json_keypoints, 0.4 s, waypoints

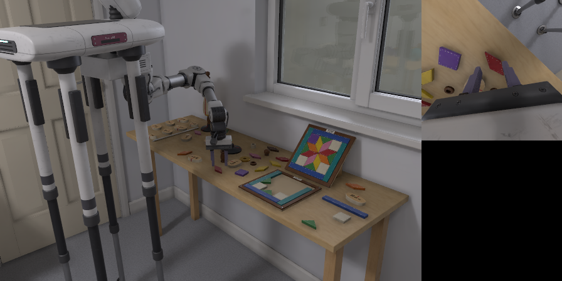R 417 -288 40, 0 -1 -100, -64 77 -1, 46. Base. Camera -738 -1277 741, 69 62 -36, 66 -75 -4
{"arm": {"points": [416.5, -286.7, 160.1, 437.5, -313.3, 40.4, 395.7, -262.8, 39.7]}, "base": [0.0, 0.0, 0.000]}

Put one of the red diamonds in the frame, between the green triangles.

{"arm": {"points": [415.1, -280.3, 147.4, 437.0, -304.9, 27.5, 393.6, -255.7, 27.4]}, "base": [0.1, 0.0, 0.000]}
